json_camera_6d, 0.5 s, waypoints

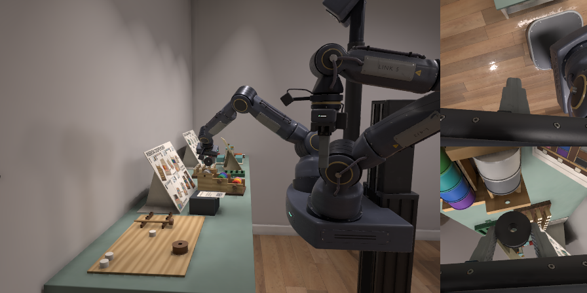R -63 76 1615, 3 60 80, -97 -16 16, 49. L 236 36 668, 1 99 13, 43 -12 89, 0. Base. Camera 444, 0 -99 -13
{"right": {"position": [-0.063, 0.076, 1.615], "rotation": [-0.225, 0.780, -0.583, -0.974, -0.160, 0.161], "gripper": 0.049}, "left": {"position": [0.236, 0.036, 0.668], "rotation": [-0.903, -0.050, 0.428, 0.430, -0.119, 0.895], "gripper": 0.000}, "base": [0.000, 0.000, 0.000]}

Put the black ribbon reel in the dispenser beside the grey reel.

{"right": {"position": [-0.062, 0.095, 1.617], "rotation": [-0.223, 0.781, -0.584, -0.974, -0.160, 0.158], "gripper": 0.039}, "left": {"position": [0.236, 0.036, 0.668], "rotation": [-0.903, -0.051, 0.427, 0.430, -0.119, 0.895], "gripper": 0.000}, "base": [0.000, 0.000, 0.000]}
